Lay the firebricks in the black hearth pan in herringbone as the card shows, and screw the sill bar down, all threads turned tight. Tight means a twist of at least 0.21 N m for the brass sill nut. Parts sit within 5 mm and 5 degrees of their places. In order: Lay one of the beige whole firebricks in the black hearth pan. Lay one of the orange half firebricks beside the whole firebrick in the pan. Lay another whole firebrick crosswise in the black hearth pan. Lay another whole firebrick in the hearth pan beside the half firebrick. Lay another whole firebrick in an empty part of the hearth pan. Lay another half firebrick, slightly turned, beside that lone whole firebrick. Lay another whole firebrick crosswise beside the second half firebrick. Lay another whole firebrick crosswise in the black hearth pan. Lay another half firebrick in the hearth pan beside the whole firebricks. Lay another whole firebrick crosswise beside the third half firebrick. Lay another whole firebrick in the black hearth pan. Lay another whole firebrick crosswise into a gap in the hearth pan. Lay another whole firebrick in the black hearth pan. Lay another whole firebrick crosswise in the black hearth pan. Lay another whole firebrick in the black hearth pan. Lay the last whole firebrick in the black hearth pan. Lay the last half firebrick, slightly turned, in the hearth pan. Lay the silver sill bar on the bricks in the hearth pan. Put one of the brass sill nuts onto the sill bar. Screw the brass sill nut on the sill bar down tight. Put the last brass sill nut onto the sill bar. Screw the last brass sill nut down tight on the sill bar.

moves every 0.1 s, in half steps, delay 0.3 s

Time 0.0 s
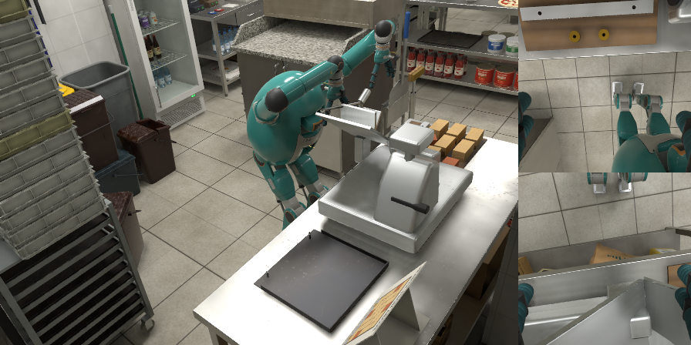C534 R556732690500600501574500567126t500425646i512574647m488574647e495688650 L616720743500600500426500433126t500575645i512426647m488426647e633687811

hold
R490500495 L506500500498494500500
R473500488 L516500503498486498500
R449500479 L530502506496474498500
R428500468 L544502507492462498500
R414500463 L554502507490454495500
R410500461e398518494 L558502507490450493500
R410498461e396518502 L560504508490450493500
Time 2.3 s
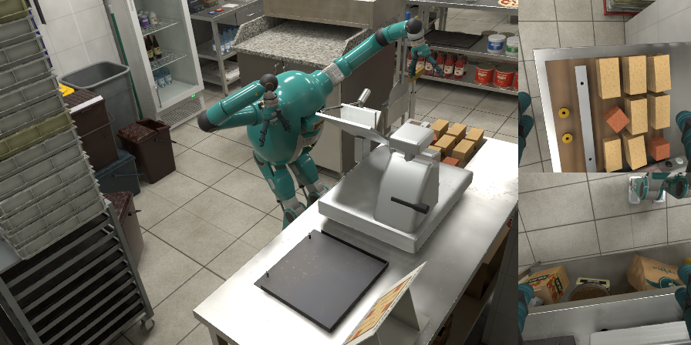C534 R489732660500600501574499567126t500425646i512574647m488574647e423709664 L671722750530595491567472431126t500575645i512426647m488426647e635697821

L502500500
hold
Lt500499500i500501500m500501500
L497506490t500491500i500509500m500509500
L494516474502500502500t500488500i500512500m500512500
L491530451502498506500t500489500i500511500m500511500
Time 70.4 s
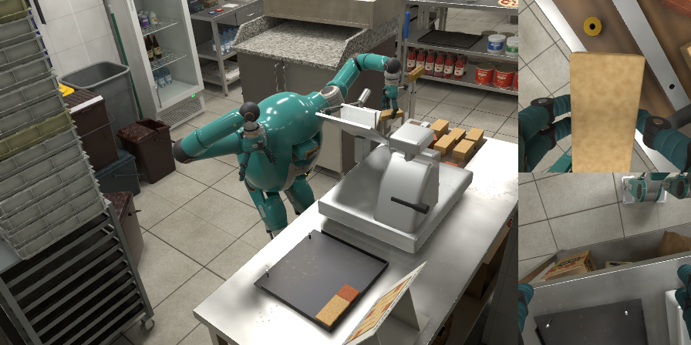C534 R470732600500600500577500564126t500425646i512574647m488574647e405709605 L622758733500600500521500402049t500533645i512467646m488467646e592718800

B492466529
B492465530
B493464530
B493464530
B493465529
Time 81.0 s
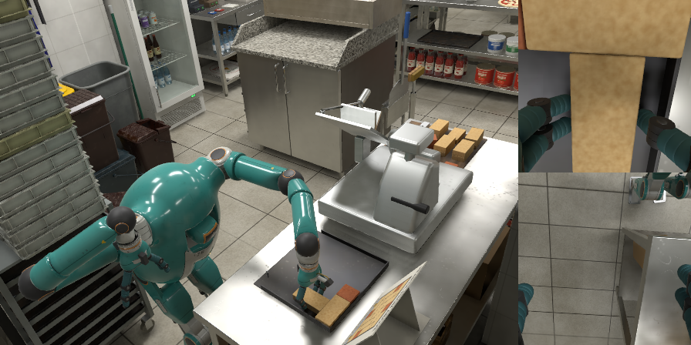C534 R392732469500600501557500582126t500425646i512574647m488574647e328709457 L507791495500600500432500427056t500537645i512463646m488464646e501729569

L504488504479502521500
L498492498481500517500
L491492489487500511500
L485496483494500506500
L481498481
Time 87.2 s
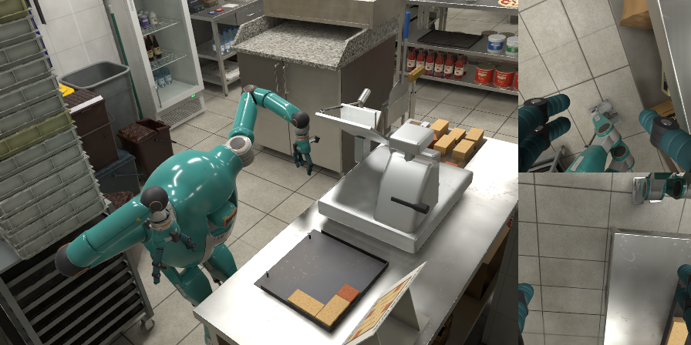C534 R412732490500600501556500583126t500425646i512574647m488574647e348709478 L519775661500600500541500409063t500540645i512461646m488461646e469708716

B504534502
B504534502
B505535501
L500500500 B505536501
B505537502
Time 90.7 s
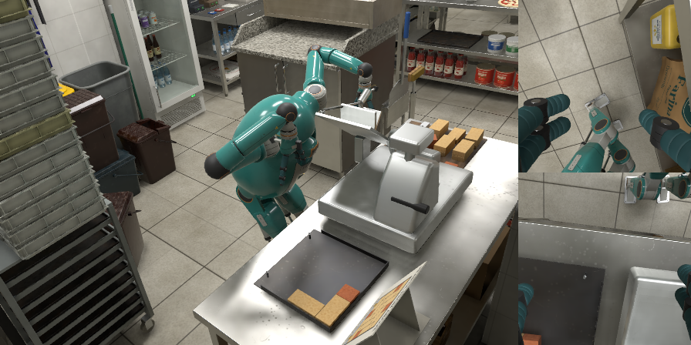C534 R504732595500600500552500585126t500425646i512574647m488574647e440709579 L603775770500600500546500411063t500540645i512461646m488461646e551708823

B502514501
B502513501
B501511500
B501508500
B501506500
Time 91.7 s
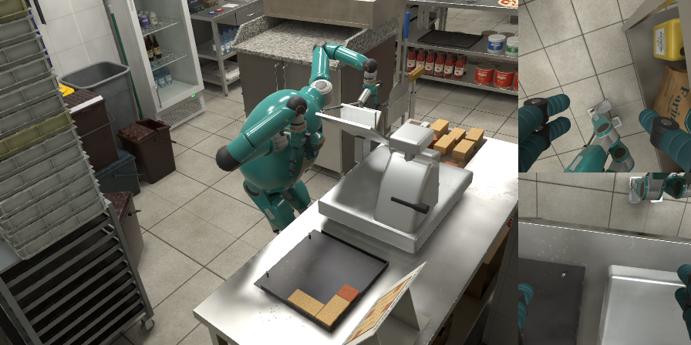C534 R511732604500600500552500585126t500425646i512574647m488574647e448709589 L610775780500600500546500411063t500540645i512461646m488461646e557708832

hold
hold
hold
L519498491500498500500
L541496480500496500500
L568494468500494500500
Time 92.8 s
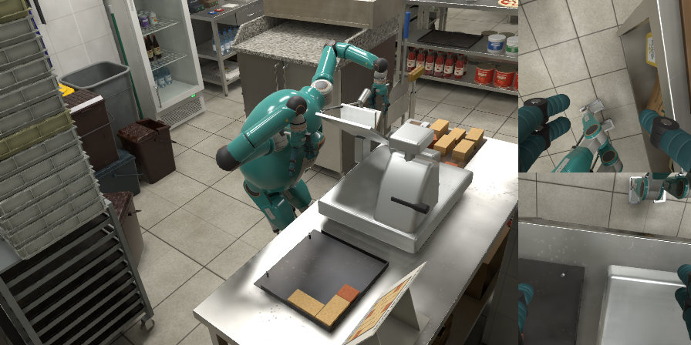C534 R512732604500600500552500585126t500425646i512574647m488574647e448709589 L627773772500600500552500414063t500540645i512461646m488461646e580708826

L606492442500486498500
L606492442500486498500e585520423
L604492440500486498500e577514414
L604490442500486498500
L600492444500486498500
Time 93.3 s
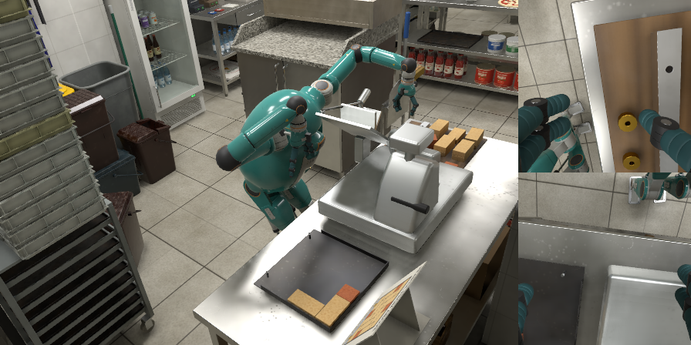C534 R512732604500600500552500586126t500425646i512574647m488574647e448709589 L656771756499600500563501422063t500540645i512461646m488461646e607713807

L593494448500488498500
L573494460500490498500
L548494475
L525496489500498496500
L508500496500498498500
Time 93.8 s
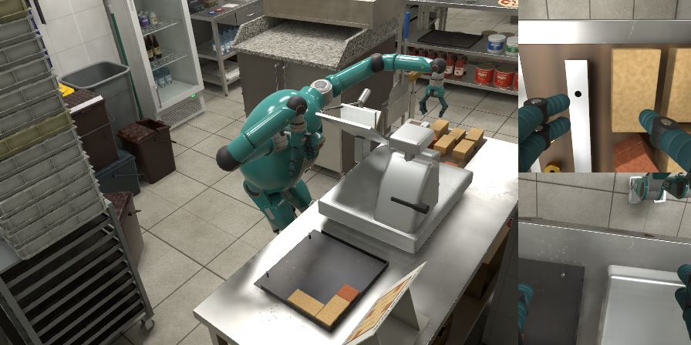C534 R512732604500600500552500585126t500425646i512574647m488574647e448709589 L683769740499600500572501431063t500540645i512461646m488461646e623718781

hold
hold
L496516500
L494536498
L492550498500498500500
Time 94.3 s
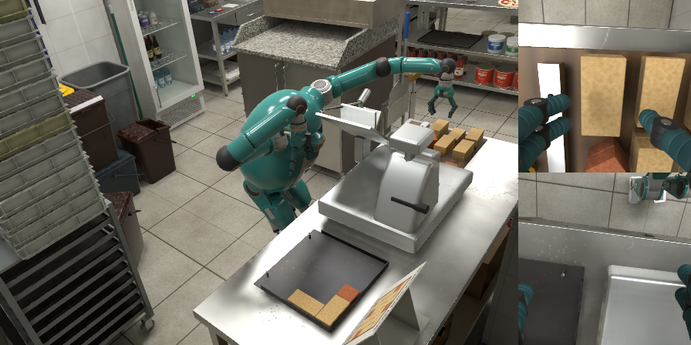C534 R512732604500600500552500586126t500425646i512574647m488574647e448709589 L688769738500600500574500433063t500540645i512461646m488461646e625718777

L492556498
L496552498
L498540498
L500524498
L500510500t500496500i500504500m500504500
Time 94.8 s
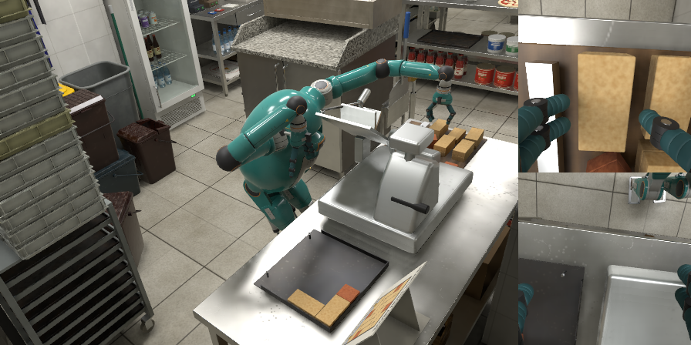C534 R512732604500600501552500586126t500425646i512574647m488574647e448709589 L686780737500600500574500433063t500540645i512461646m488461646e625723780

L500504500t500495500i500505500m500505500
hold
L500502500t500495500i500505500m500505500
Lt500495500i500505500m500505500
Lt500500501i500501500m500501500
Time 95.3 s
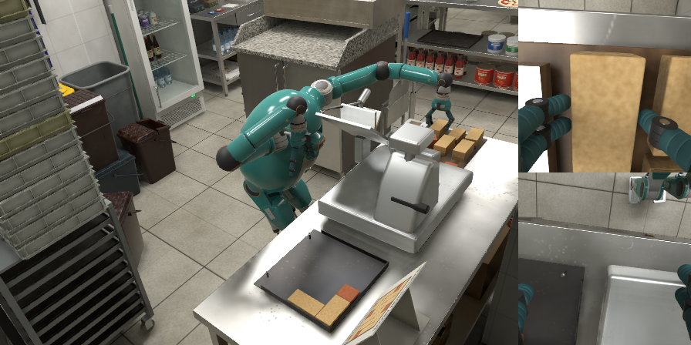C534 R512732604500600500552500585126t500425646i512574647m488574647e448709589 L686785737500600500574500433056t500537645i512464647m488464646e625724780

Lt500490498i500507499m500507499
Lt500480495i500515497m500515497
L500498500t500472491i500521495m500521495
L500480500i500521495m500521495
L498460502t500472490i500522494m500522494
L485444509500500498500t500473491
L467440518e484466537
L438450536t500474492i500522495e466464568
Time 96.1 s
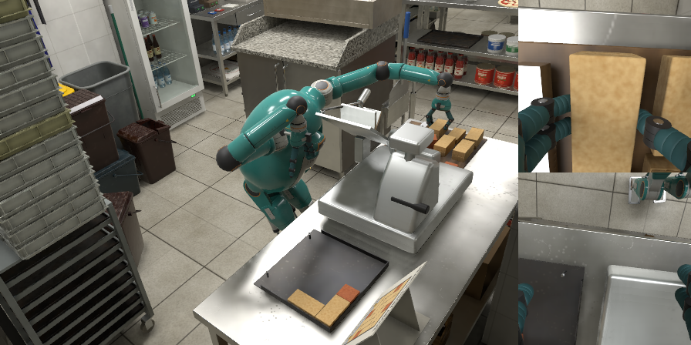C534 R512732604500600500552500585126t500425646i512574647m488574647e448709589 L686783737500600500574500433049t500533645i512467646m488467646e624723780

L411464551e450468591
L398472558
L396470558
L396470558
L396472558
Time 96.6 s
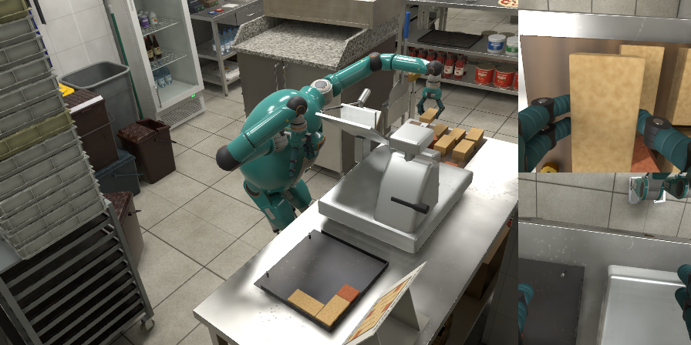C534 R512732604500600501552500586126t500425646i512574647m488574647e448709589 L670770746501600500574499433049t500533645i512467646m488467646e613714800

L398472558
L396470558
L396470558e406494558
L398470556
L401472554
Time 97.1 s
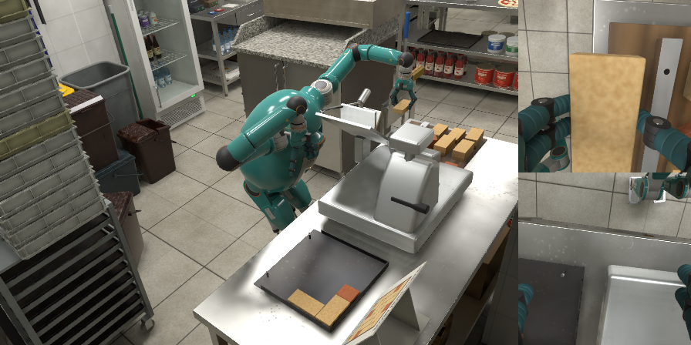C534 R512732604500600501552500586126t500425646i512574647m488574647e448709589 L642763762501600500574499433049t500533645i512467647m488467646e590709821

L409474551t500475492i500521495m500521495
L430478538
L452486525e453512513
L477492513
L494496504
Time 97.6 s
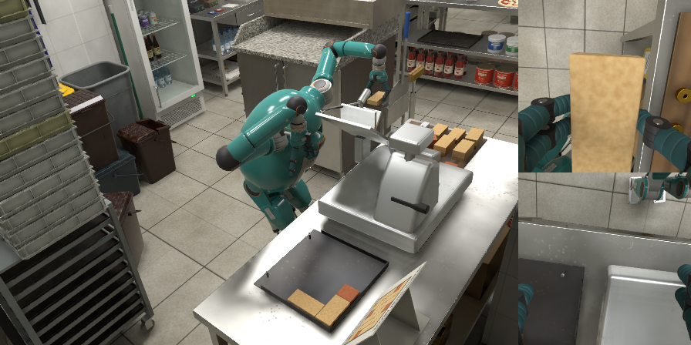C534 R512732604500600501552500586126t500425646i512574647m488574647e448709589 L616755776501600500575499433049t500533645i512467647m488467646e564710832

hold
hold
hold
B500498500
B499496500
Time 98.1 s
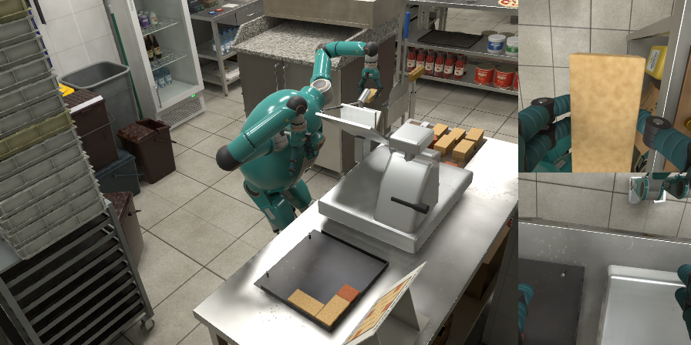C534 R512732604500600500552500585126t500425646i512574647m488574647e448709589 L611754779500600500575500433049t500533645i512467647m488467646e561711833

B499494500
B499492500
B498490500
B498488500
B498486500
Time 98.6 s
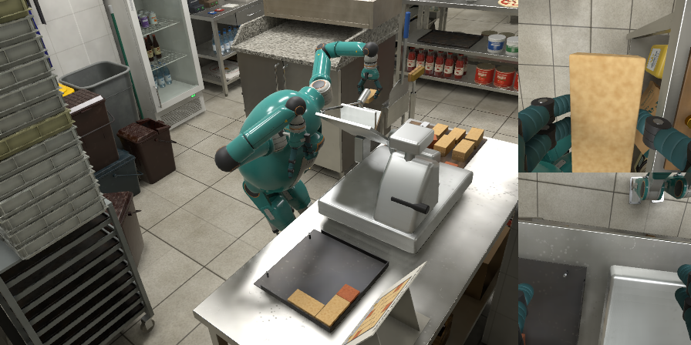C534 R510732602500600500552500586126t500425646i512574647m488574647e447709587 L609754777500600500575500433049t500533645i512467647m488467646e560711831

B497484500
B497482500
B497480500
B496479500
B496477500
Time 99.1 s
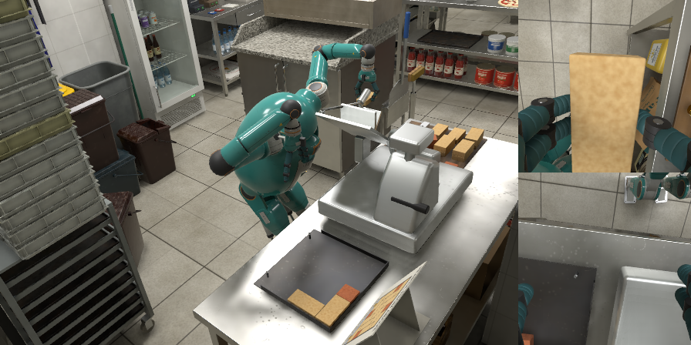C534 R505732596500600500552500586126t500425646i512574647m488574647e441709580 L604754771500600500575500433049t500533645i512467647m488467646e554711825

B496475500
B496474500
B495472500
B495471500
B495469500
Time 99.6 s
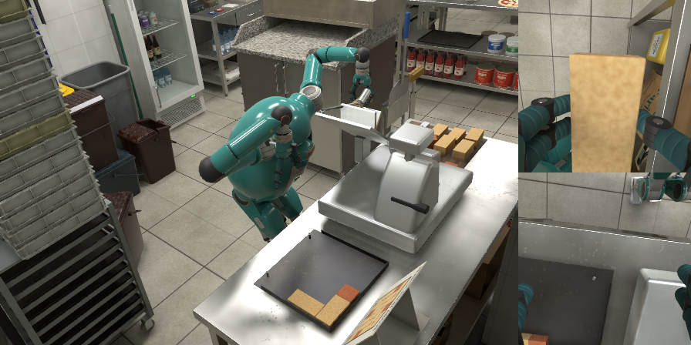C534 R496732586500600500552500586126t500425646i512574647m488574647e433709570 L596754760500600500575500433049t500533645i512467647m488467646e546711814

B495468500
B494467499
B494466499
B494465500
B494464500
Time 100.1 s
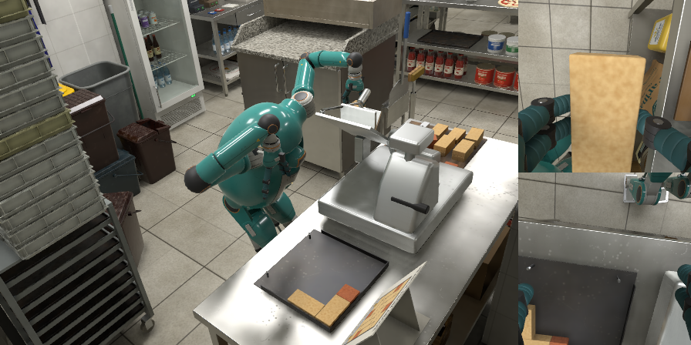C534 R485732573500600500552500585126t500425646i512574647m488574647e421709557 L584754747500600500574500433049t500533645i512467647m488467646e534711801

B494463500
B494463500
B493462500
B493461500
B494460500
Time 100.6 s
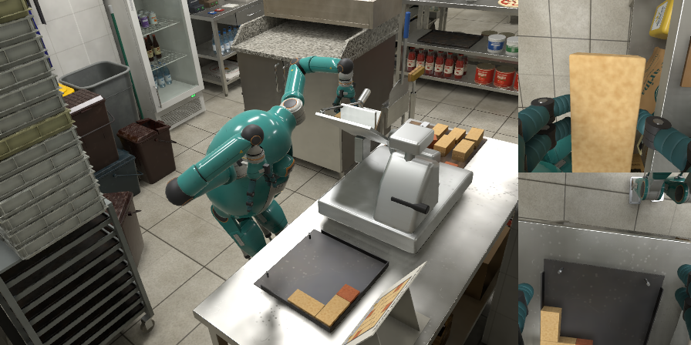C534 R471732557500600500552500585126t500425646i512574647m488574647e408709542 L571754732500600500574500433049t500533645i512467647m488467646e521711786

B494460500
B493460500
B493461500
B493461500
B493460500
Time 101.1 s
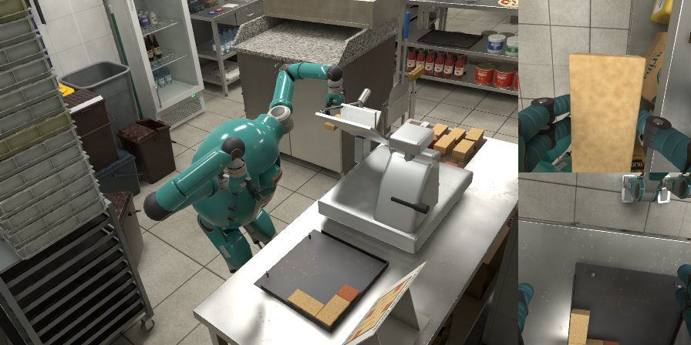C534 R457732540500600501552500585126t500425646i512574647m488574647e393709525 L556754714500600500574500433049t500533645i512467647m488467646e507711769

B493460500
B494460500
B494461499
B493462499
B493462500
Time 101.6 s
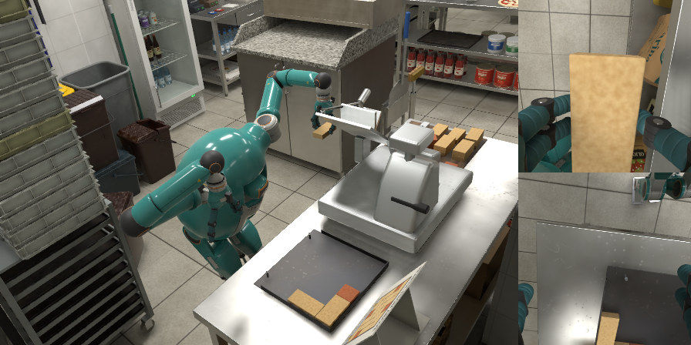C534 R442732523500600500552500585126t500425646i512574647m488574647e379709508 L542754698500600500574500433049t500533645i512467647m488467646e492711752

B494463500
B494464500
B494464500
B494465500
B495467500
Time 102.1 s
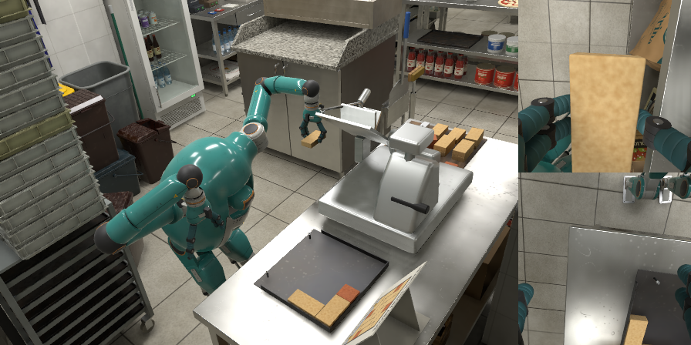C534 R428732507500600501552500585126t500425646i512574647m488574647e365709492 L528754681500600500574500433049t500533645i512467647m488467646e478711736

B495468500
B495469500
B495470500
B495472500
B495473500
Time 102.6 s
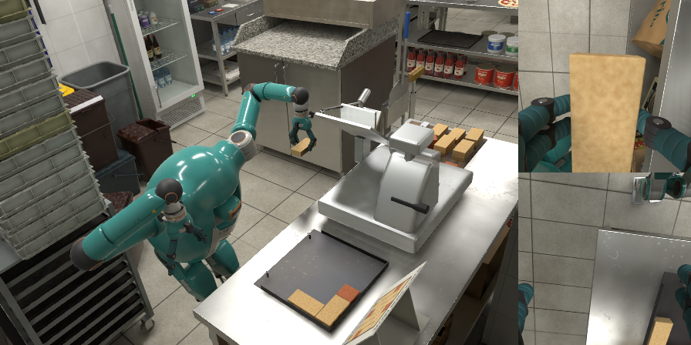C534 R416732493500600500552500585126t500425646i512574647m488574647e353709478 L516754667500600500574500433049t500533645i512467647m488467646e466711721

B496475500
B496477500
B496478500
B496479500
B497481500
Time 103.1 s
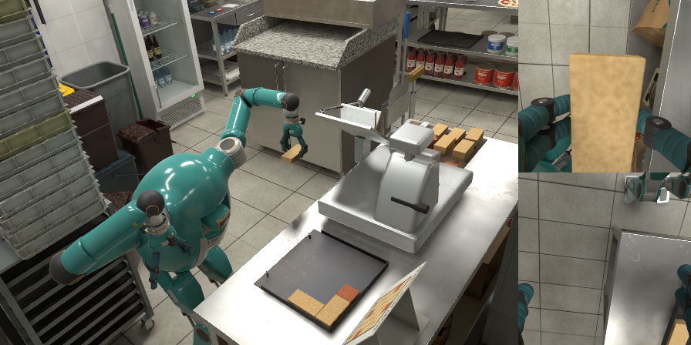C534 R406732482500600501552500585126t500425646i512574647m488574647e343709467 L506754656500600500574500433049t500533645i512467647m488467646e457711710

B498484500
B498486500
B498488500
B498489500
B498491500
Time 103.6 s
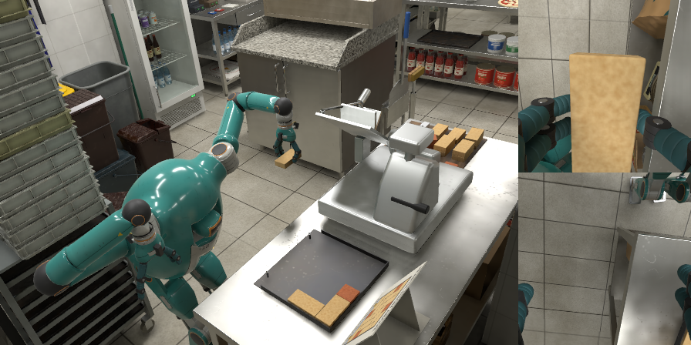C534 R400732474500600501552500585126t500425646i512574647m488574647e336709459 L500754649500600500574500433049t500533645i512467647m488467646e450711703

B499493500
B499495500
hold
hold
hold
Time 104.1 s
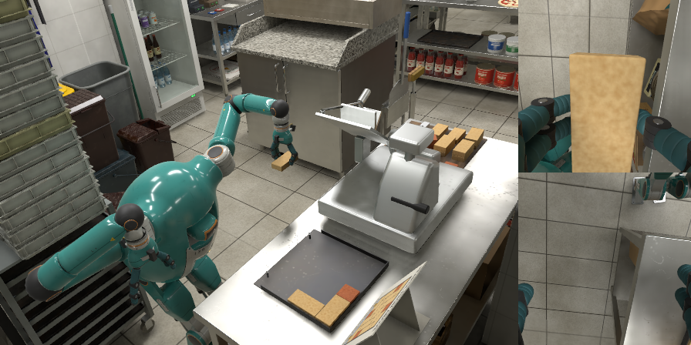C534 R397732471500600501552500585126t500425646i512574647m488574647e333709456 L497754645500600500574500433049t500533645i512467647m488467646e447711699

hold
hold
hold
L501498478
L507498454
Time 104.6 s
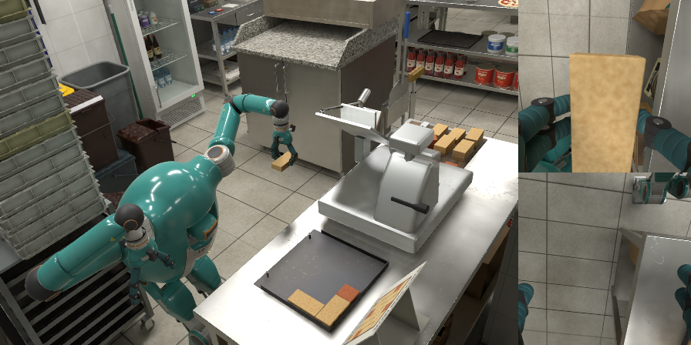C534 R397732471500600500552500585126t500425646i512574647m488574647e333709456 L497754645500600500574500433049t500533645i512467647m488467646e447711699

L513498423
L516498397
L517500383
L519502379500502500500
L519506377
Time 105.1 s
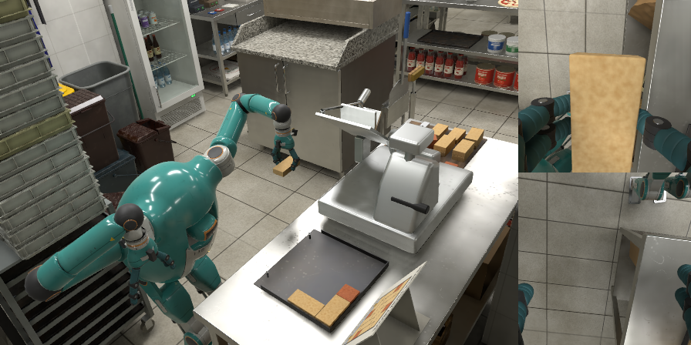C534 R396732471500600500552500585126t500425646i512574647m488574647e333709456 L499754629500600500574500433049t500533645i512467647m488467646e463708694

L519508377
L519510377e599508394
L519512379e583508389
L519514379e569508386
L517518379e557512385
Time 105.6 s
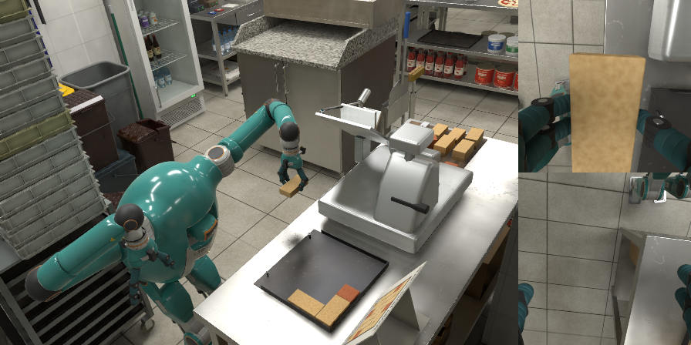C534 R397732471500600500552500585126t500425646i512574647m488574647e333709456 L504756596500600500574501433049t500533645i512467647m488467646e496710669

L517520379e545512381
L517522381e533512384
L517524381
L515528381
L515530383
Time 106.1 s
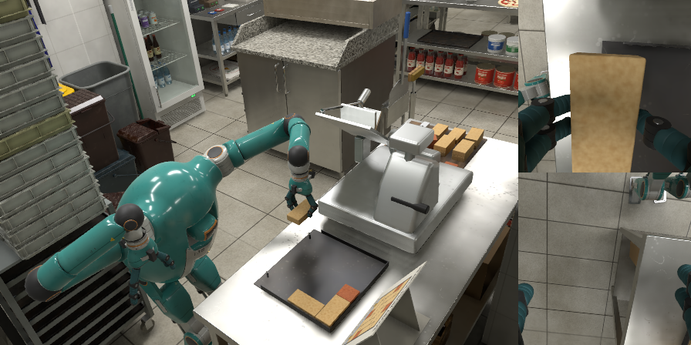C534 R397732471500600500552500585126t500425646i512574647m488574647e333709456 L509762562500600500574500432049t500533645i512467647m488467646e510713636

L517534383
L517536385
L515538385498502500500
L513538389
L512538399
